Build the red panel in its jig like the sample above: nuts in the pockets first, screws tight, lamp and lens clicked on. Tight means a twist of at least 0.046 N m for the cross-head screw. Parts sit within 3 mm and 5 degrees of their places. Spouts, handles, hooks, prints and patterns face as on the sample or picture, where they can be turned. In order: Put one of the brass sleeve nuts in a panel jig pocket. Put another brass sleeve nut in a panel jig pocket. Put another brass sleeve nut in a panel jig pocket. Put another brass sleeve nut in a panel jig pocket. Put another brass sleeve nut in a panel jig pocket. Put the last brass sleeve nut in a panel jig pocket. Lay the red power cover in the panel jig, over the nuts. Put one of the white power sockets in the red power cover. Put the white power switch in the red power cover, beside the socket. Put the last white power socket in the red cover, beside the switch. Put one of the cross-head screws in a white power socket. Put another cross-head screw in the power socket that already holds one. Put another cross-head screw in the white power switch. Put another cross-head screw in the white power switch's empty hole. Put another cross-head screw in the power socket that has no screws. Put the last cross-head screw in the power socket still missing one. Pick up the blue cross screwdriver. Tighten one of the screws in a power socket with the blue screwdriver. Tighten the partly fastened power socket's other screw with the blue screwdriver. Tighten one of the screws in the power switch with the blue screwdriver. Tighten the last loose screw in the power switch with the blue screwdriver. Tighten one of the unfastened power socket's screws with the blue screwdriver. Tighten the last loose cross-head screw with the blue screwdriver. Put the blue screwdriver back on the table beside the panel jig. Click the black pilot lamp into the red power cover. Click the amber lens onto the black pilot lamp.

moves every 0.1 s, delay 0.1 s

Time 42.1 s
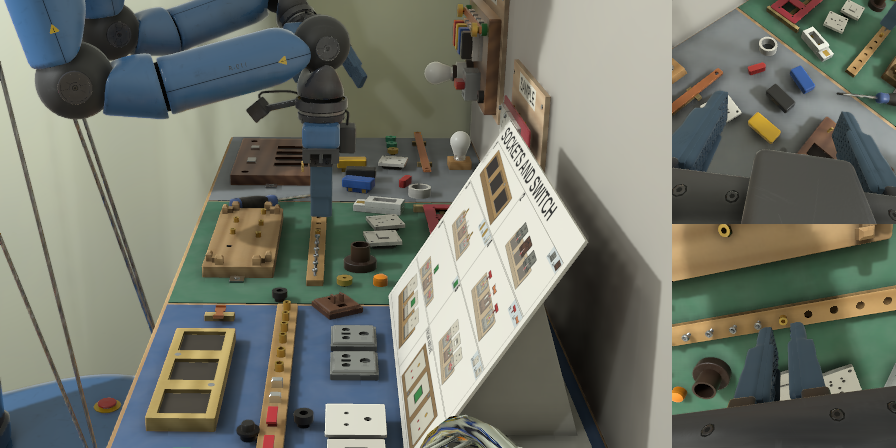C520 R497622587500600500498500600014e420571567 L500595676545557432417500445094e406573675

R499517500
R499513500
R500508500
hold
hold
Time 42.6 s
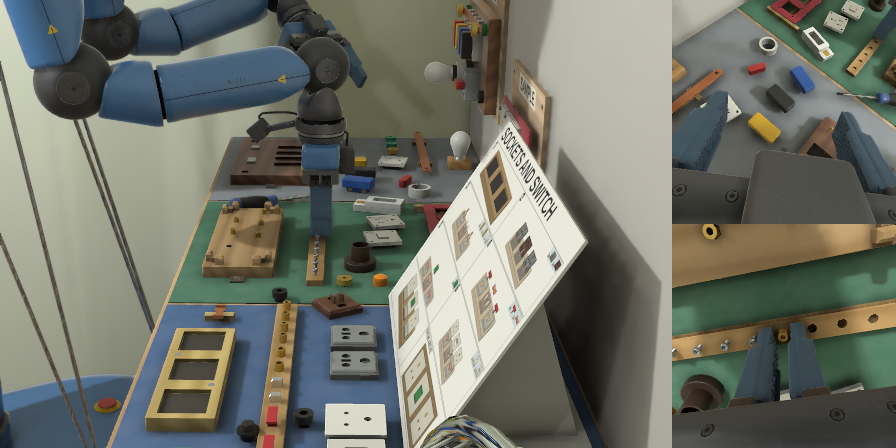C520 R497629587500600500498500600014e419571567 L500595676545557432417500445094e406573675

R500499500501500500486
hold
R500500500500500500500
hold
hold
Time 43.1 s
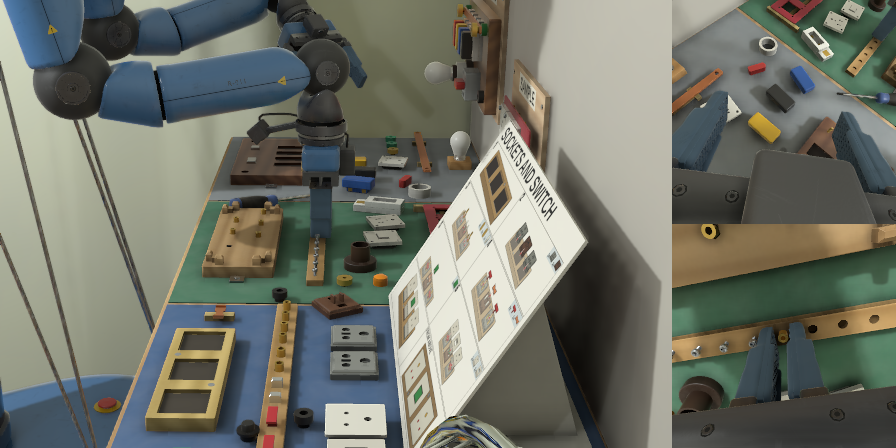C520 R497629587500600500498500600008e420571567 L500595676545557432417500445094e406573675

hold
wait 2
R500490500
R497481498
R485480492
R471484485
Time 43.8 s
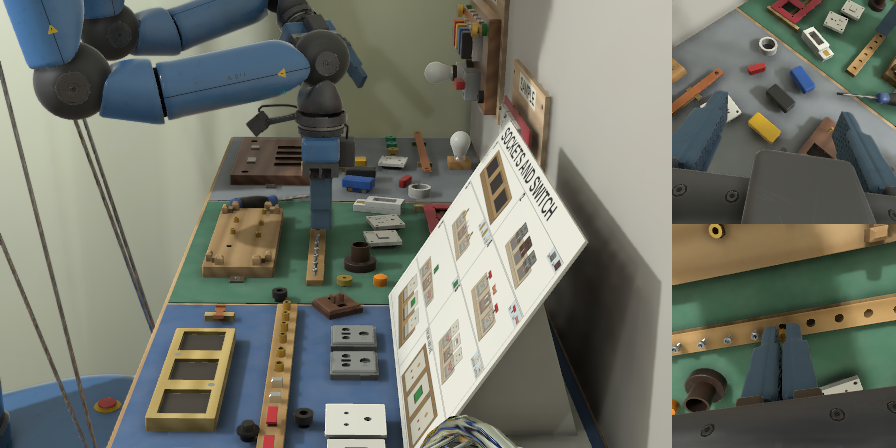C520 R497625587500600500498500600007e419571567 L500595676545557432417500445094e406573675

R461491479
R456497476
R455500476
R458502478
R471506485
